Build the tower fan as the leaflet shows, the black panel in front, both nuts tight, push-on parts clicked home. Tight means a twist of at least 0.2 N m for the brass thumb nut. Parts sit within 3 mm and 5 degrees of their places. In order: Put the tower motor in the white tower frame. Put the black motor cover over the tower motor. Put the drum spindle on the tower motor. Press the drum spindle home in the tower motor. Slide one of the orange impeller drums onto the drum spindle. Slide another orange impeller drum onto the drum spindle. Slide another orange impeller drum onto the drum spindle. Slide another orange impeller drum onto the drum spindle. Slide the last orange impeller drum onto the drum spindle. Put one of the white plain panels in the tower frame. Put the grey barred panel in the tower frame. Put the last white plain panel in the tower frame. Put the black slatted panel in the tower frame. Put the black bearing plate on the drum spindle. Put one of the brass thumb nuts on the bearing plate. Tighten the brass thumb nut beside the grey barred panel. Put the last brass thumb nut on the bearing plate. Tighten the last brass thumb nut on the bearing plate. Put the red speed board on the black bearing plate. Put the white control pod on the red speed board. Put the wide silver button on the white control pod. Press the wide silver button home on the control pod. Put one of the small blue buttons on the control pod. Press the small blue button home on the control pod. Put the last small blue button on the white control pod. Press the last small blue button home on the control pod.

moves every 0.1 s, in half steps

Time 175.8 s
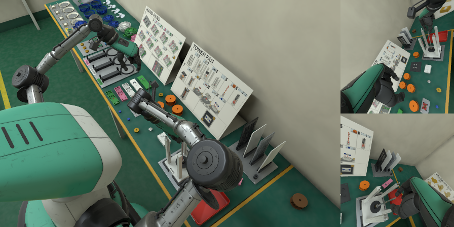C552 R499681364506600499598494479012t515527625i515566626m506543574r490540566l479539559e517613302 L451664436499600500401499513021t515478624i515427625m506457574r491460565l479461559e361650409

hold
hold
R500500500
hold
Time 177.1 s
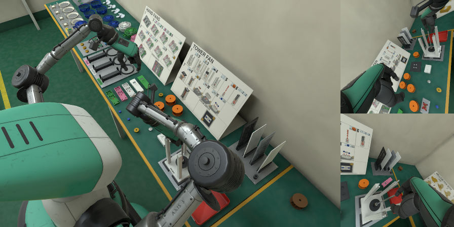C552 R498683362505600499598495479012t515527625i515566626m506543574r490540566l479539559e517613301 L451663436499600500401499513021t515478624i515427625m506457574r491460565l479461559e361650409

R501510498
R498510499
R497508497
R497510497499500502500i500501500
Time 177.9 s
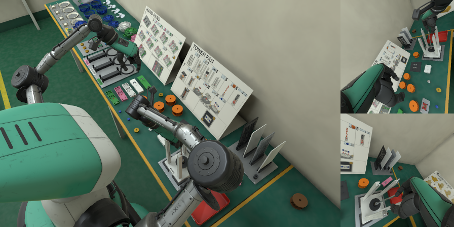C552 R497685361506600499598494479011t515527625i516563624m506543574r490540566l479539559e518614302 L451663436500600500401500513021t515478624i515427625m506457574r491460565l479461559e361650409

R500498500i499506502
Ri499504502
Ri499501501
hold
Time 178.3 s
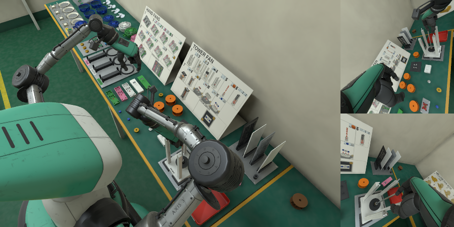C552 R497684361506600499598494479013t515527625i515568626m506543574r490540566l479539559e518614302 L451663436499600500401499513021t515478624i515427625m506457574r491460565l479461559e361650409

hold
R503490503500500503500i500499500e495486493
R505480504e486470488
R502482504502498501500e488474490
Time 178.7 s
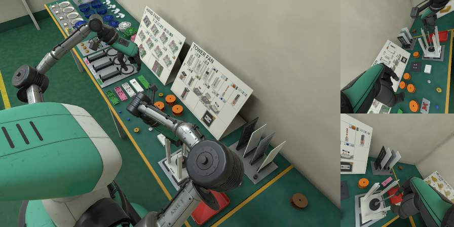C552 R498682362505600499598495479013t515527625i515568626m506543574r490540566l479539559e516611301 L451664436499600500401499513021t515478624i515427625m506457574r491460565l479461559e361650409

Ri500499499
R500498500
hold
hold
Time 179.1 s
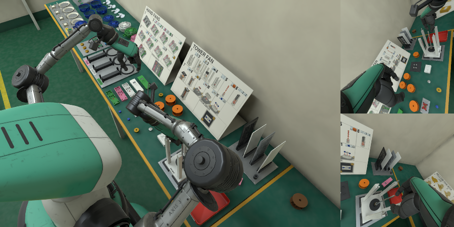C552 R498681362504600499598495480013t515527625i515567625m506543574r490540566l479539559e516610300 L451663436499600500401499513021t515478624i515427625m506457574r491460565l479461559e361650409

hold
hold
R498502499
R498504499500502500500
R498508499
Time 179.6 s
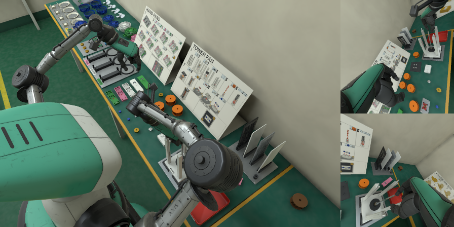C552 R497682362504600499598495479013t515527625i515567625m506543574r490540566l479539559e516610300 L451663436499600500401499513021t515478624i515427625m506457574r491460565l479461559e361650409

R498510499
R500510497
R500510497
R497508497
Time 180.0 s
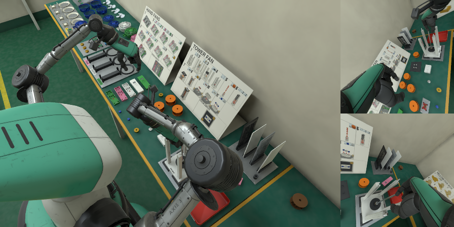C552 R497684361505600499598495479012t515527625i515566625m506543574r490540566l479539559e516611301 L451663436499600500401499513021t515478624i515427625m506457574r491460565l479461559e361650409

R497508497
R497512497
R498516499i500501501
R498520499
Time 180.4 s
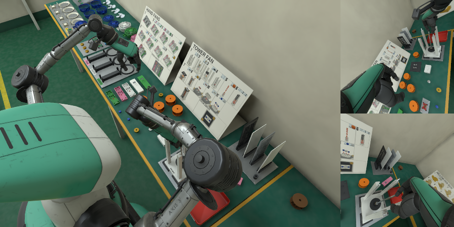C552 R497685361506600500598494479011t515527625i515564624m506543574r490540566l479539559e516611301 L451663436500600500401500513021t515478624i515427625m506457574r491460565l479461559e361650409

R500524500
R502500501499500502500i500504502
R500500500i499506503
Ri499505502
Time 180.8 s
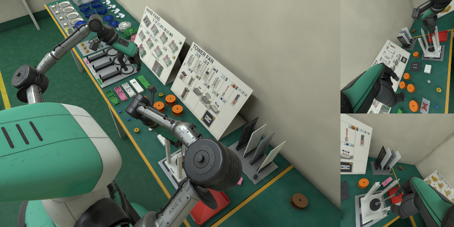C552 R497684361506600499597494478013t515527625i515566626m506543574r490540566l479539559e515611301 L451664436499600500401499513021t515478624i515427625m506457574r491460565l479461559e361650409

hold
Ri500502500
hold
R500502500i500501499
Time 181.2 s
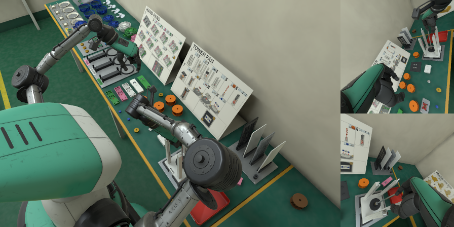C552 R497684361506600499597494479013t515527625i515568626m506543574r490540566l479539559e516611301 L451663436499600500401500513021t515478624i515427625m506457574r491460565l479461559e361650409

R499490502497498503500
R499480504i499500500
R499482504i500499500
Ri500498500
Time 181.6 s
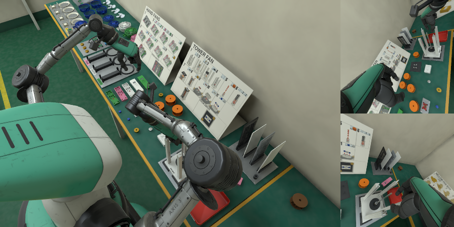C552 R497681362505600498598495479013t515527625i515568626m506543574r490540566l479539559e515611301 L451663436499600500401499513021t515478624i515427625m506457574r491460565l479461559e361650409

hold
hold
hold
hold
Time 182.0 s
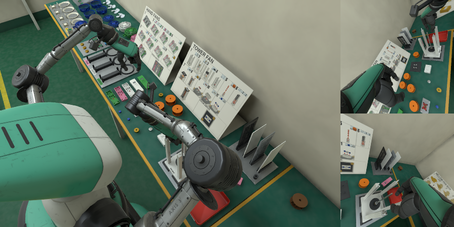C552 R497681362505600498598495479013t515527625i515567626m506543574r490540566l479539559e515611301 L451663436499600500401499513021t515478624i515427625m506457574r491460565l479461559e361650409

hold
hold
hold
hold
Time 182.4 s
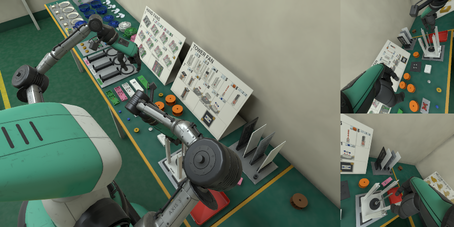C552 R497681362505600498598495479013t515527625i515567626m506543574r490540566l479539559e515611301 L451663436499600500401499513021t515478624i515427625m506457574r491460565l479461559e361650409

hold
hold
hold
hold
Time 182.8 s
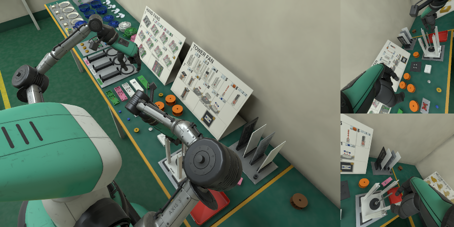C552 R497681362505600498598495479013t515527625i515567626m506543574r490540566l479539559e515611301 L451663436499600500401499513021t515478624i515427625m506457574r491460565l479461559e361650409

R502500504
R502502510
R501504511
R501502511
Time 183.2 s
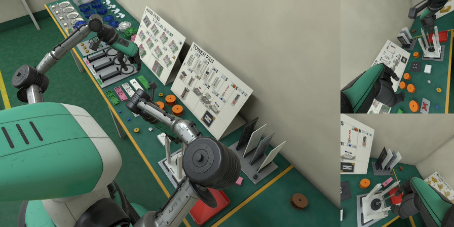C552 R497682364504600498598495479013t515527625i515567626m506543574r490540566l479539559e515611302 L451663436499600500401499513021t515478624i515427625m506457574r491460565l479461559e361650409

R501504508503500500500
R500508503
R498510499
R498510499
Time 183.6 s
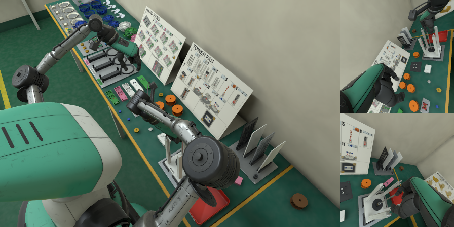C552 R497684365505600499598495479013t515527625i515567626m506543574r490540566l479539559e515612303 L451663436499600500401499513021t515478624i515427625m506457574r491460565l479461559e361650409

R497510497
R498508496
R498508496
R498510499
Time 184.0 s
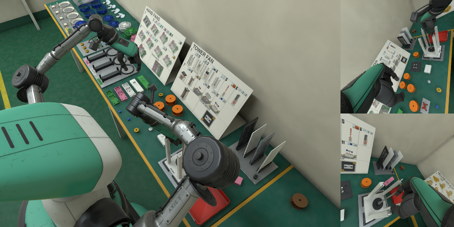C552 R497686364505600499598495479013t515527625i515567626m506543574r490540566l479539559e515613303 L451663436499600500401499513021t515478624i515427625m506457574r491460565l479461559e361650409

R500512500
R500512500
R500512500
Rt500498500
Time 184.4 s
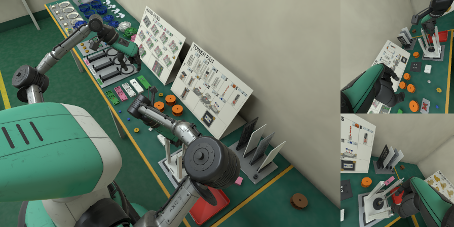C552 R497688364504600499598496479010t515529624i515566626m506543574r490540566l479539559e515614304 L451663436499600500401499513021t515478624i515427625m506457574r491460565l479461559e361650409

R497502500t500497500
R497502500
Rt500496501
R497500500t500495501
R497484500
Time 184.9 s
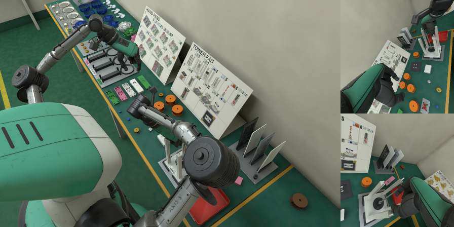C552 R497688364504600499598496479011t515529624i515566626m506543574r490540566l479539559e515614304 L451663436499600500401499513021t515478624i515427625m506457574r491460565l479461559e361650409

R499468502t500495500i500500499
R503466505498500499500
R509474508t501500500
R508486506t500502500
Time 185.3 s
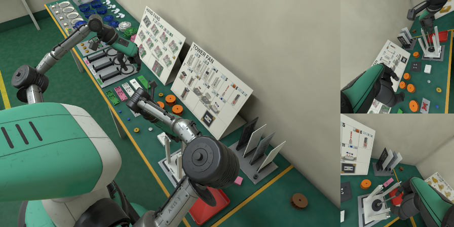C552 R497682365505600499598495479014t515525624i515566625m506543574r490540566l479539559e515612303 L451663436499600500401500513021t515478624i515427625m506457574r491460565l479461559e361650409

Ri500501501
hold
Rt500501500
hold
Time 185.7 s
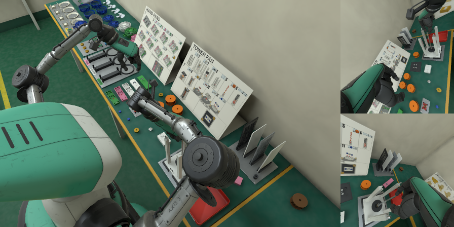C552 R498681365505600499598495479013t515527624i515567626m506543574r490540566l479539559e515612303 L451663436499600500401499513021t515478624i515427625m506457574r491460565l479461559e361650409

hold
hold
hold
hold
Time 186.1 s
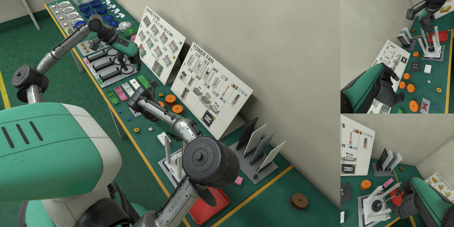C552 R498681365505600499598495479013t515527624i515567626m506543574r490540566l479539559e515612303 L451663436499600500401499513021t515478624i515427625m506457574r491460565l479461559e361650409

hold
hold
hold
hold
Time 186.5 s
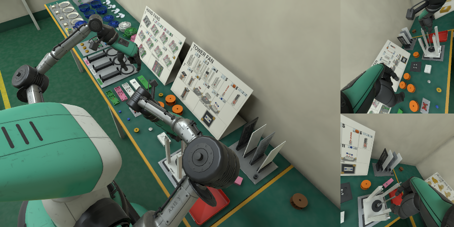C552 R498681365505600499598495479013t515527624i515567626m506543574r490540566l479539559e515612303 L451663436499600500401499513021t515478624i515427625m506457574r491460565l479461559e361650409

hold
hold
R500502494
R499506492e498494496
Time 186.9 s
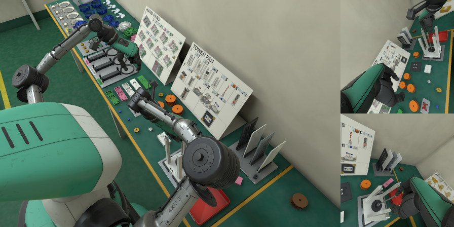C552 R498682365505600499598495480013t515527624i515567626m506543574r490540566l479539559e515612303 L451663436499600500401499513021t515478624i515427625m506457574r491460565l479461559e361650409

R500508494
R500510497
R498510499
R498510499
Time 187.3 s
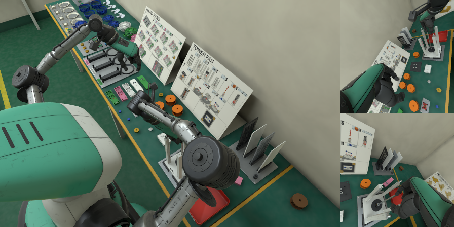C552 R498684364505600499598495479013t515527624i515567626m506543574r490540566l479539559e515612303 L451663436499600500401499513021t515478624i515427625m506457574r491460565l479461559e361650409

R497508497
R497510495
R498514496i499500500
R500518500i499501500
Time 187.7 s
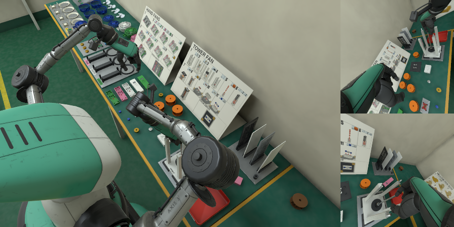C552 R497685364506600499598494479012t515527624i515565625m506543574r490540566l479539559e515612303 L451663436500600500401500513021t515478624i515427625m506457574r491460565l479461559e361650409

R500522500
R500526500i499503501
R502500501500500500500
R500500500499500502500i499504502
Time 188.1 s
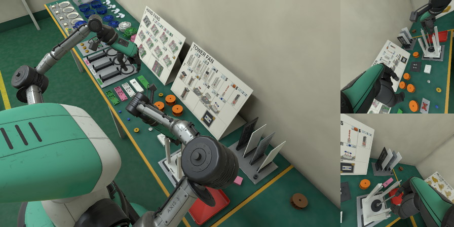C552 R497684364507600499598493479013t515527624i515567625m506543574r490540566l479539559e514612303 L451664436499600500401499513021t515478624i515427625m506457574r491460565l479461559e361650409

hold
R498502499500500503500
hold
hold
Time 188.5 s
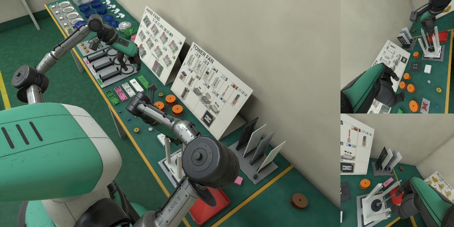C552 R497684364506600499598494479013t515527624i515567626m506543574r490540566l479539559e515612303 L451663436499600500401500513021t515478624i515427625m506457574r491460565l479461559e361650409

R498470499500500503500
R498438499
R498432499i501499500e484462479
R497448497e476458482
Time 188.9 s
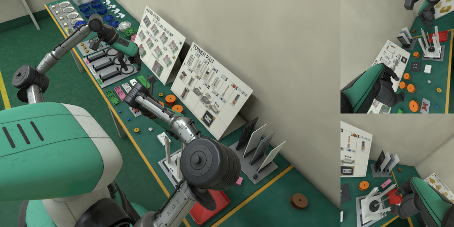C552 R497673364505600499598495479013t515527624i515567626m506543574r490540566l479539559e514608300 L451663436499600500401499513021t515478624i515427625m506457574r491460565l479461559e361650409

R498470499e483472489
hold
hold
Ri499499499
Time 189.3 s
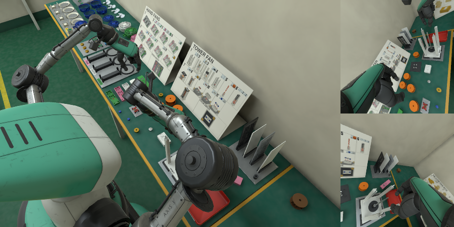C552 R497671363505600499598495479013t515527624i516567626m506543574r490540566l479539559e511604298 L451664436499600500401499513021t515478624i515427625m506457574r491460565l479461559e361650408

hold
Rt500496501i500506501m500500504
Rt499484502i501517502m499504521
Rt500471501i504529501m498525543
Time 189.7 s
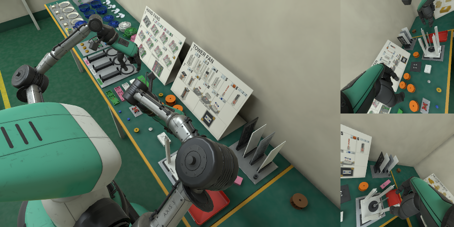C552 R497671363505600499598495479030t514517626i516579627m505544589r490540566l479539559e511604298 L451663436499600500401500513021t515478624i515427625m506457574r491460565l479461559e361650409

Rt500468498i506530498m499549544
Rt501477496i506520497m501556526
Ri505510498m502535506
Rm501517500
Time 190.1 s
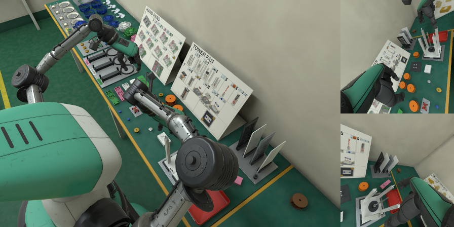C552 R497671363505600499598495479096t515489623i523605624m506602625r490540566l479539559e511604298 L451663436499600500401499513021t515478624i515427625m506457574r491460565l479461559e361650409

hold
Rm500503500
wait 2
R502494501500484500500t500506502i500499501m500499500
R503490503500468500500t500514502i500493501m500493500
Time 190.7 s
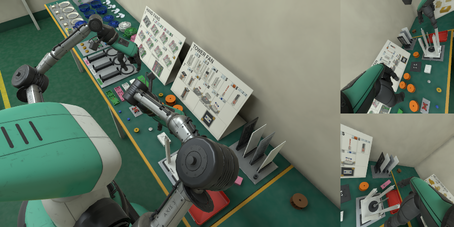C552 R497671364505600499598495483096t515489623i524604625m506606625r490540566l479539559e512604298 L451664436499600500401500513021t515478624i515427625m506457574r491460565l479461559e361650409

R509490505500462500500t500517501i500488500m500488500
R513494509498462499500i500489500m500489500
R520498517500462497500t499503500i500492500m500489500
R524502521501462498500t499501500m500495500
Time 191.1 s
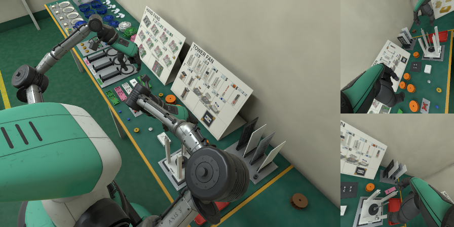C552 R500669366506600500599494512070t515505624i524590626m506592625r490540566l479539559e516604292 L451663436499600500401500513021t515478624i515427625m506457574r491460565l479461559e361650408

R529506525500464500500t500501500m500496500e519508477
R534508529498464499500t500506500i500500499m501500500
R535508530500462497500t500501500m500498500
R535508530500462497500t500504500i500499500m500497500
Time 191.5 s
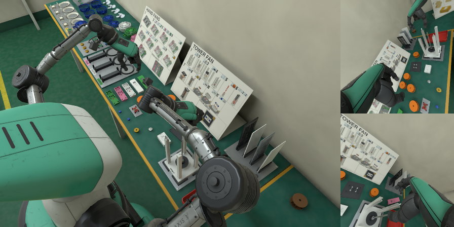C552 R507671372507600500592494539065t515508624i524588625m506589626r490540566l479539559e521607288 L451663436499600500401500513021t515478624i515427625m506457574r491460565l479461559e361650409

R536508528500462497500t500498500i500499500m500499500
R535508527501464498500
R534508529501464498500e521518481
R535510530500462497500e519518484
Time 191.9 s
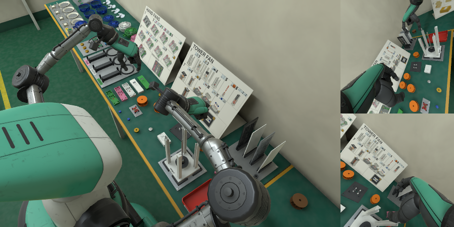C552 R514673378508600502577493563065t515507624i523587625m506587625r490540566l479539559e526612284 L451663436499600500401500513021t515478624i515427625m506457574r491460565l479461559e361650409

R535508530500462497500
R534510529501464498500
R533510526501464498500
R532512524498462499500
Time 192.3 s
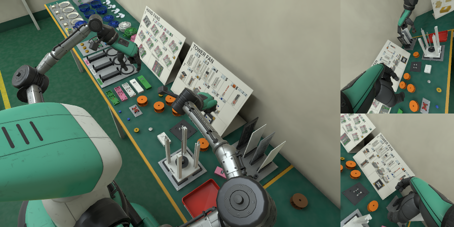C552 R522675385509600503557492582065t515507624i523587625m506588625r490540566l479539559e530617282 L451664436499600500401499513021t515478624i515427625m506457574r491460565l479461559e361650409

R529514525498462499500
R526518522501462498500e512522495
R523520519501462498500e512524495
R521520518500464497500
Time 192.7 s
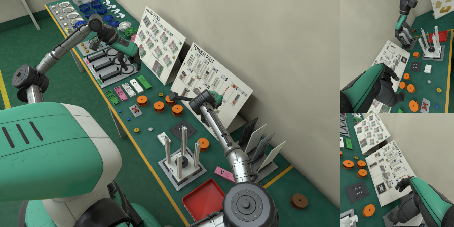C552 R527679390509599504531493595065t515507624i523587625m506588625r490540566l479539559e533623281 L451663436499600500401500513021t515478624i515427625m506457574r491460565l479461559e361650409

R518524516500464497500
R518526513500462497500
R515528510500462497500
R512530508500464497500
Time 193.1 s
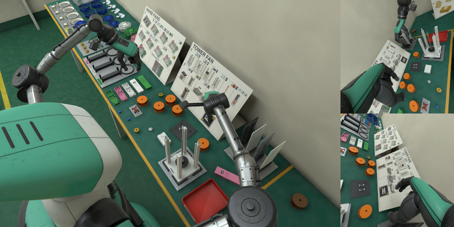C552 R531685393510599506503494600065t515507624i523587625m506588625r490540566l479539559e536631282 L451663436499600500401499513021t515478624i515427625m506457574r491460565l479461559e361650409

R508534506500462500500
R506536502498462499500
R504538501500462497500
R500538500500462497500
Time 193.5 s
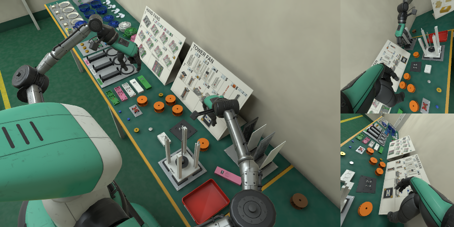C552 R532693394509599507475495597065t515507624i523587625m506588625r490540566l479539559e538640283 L451663436499600500401499513021t515478624i515427625m506457574r491460565l479461559e361650409

R498540499500464497500e501536508
R495542496500464497500e498532512
R494544495498462499500
R492544494498462499500
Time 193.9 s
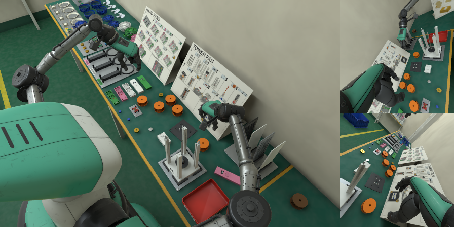C552 R531702393508599509449496586065t515507624i523587625m506588625r490540566l479539559e537648286 L451663436500600500401500513021t515478624i515427625m506457574r491460565l479461559e361650409

R494548492500462497500
R492546494500462497500
R492546494497462497500
R492546494497462497500
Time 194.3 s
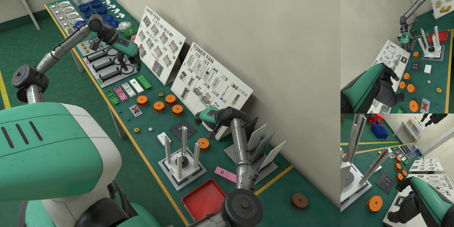C552 R530712392506599510427498568065t515507624i523587625m506588625r490540566l479539559e535657291 L451663436499600500401499513021t515478624i515427625m506457574r491460565l479461559e361650409

R492548494500464497500
R491550492500466497500
R494554495498474499500e484520525
R497552497498484499500
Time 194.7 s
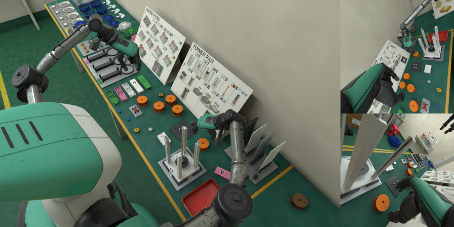C552 R528723390505599511412499548065t515507624i523587625m506588625r490540566l479539559e532663296 L451663436499600500401499513021t515478624i515427625m506457574r491460565l479461559e361650409

R498532499
hold
hold
hold
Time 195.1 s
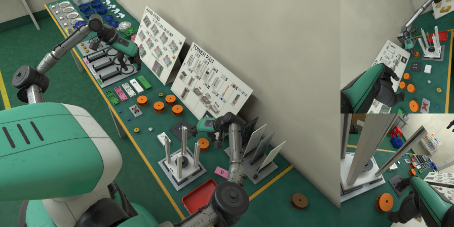C552 R528728390505599510411500546065t515507624i523587625m506588625r490540566l479539559e531665298 L451663436499600500401500513021t515478624i515427625m506457574r491460565l479461559e361650409

hold
hold
R501518496500498500500
R502536491
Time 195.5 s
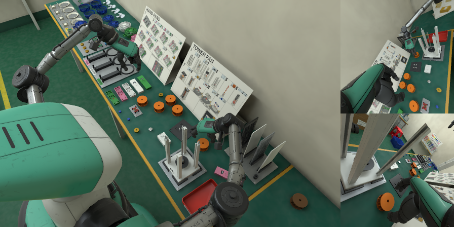C552 R528730389505599510411500545065t515507624i523587625m506588625r490540566l479539559e530665298 L451663436499600500401499513021t515478624i515427625m506457574r491460565l479461559e361650409

R501540493
R501534496
R500530497
R500526500
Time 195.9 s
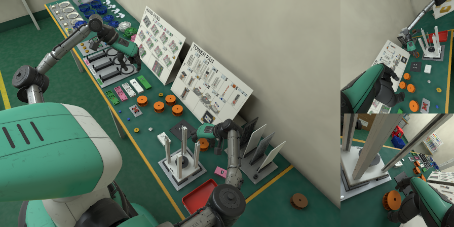C552 R528738389505599510411500545065t515507624i523587625m506588625r490540566l479539559e529669298 L451663436499600500401499513021t515478624i515427625m506457574r491460565l479461559e361650409

R499516502
hold
hold
hold
R500498497t500504500i500494500m500495500
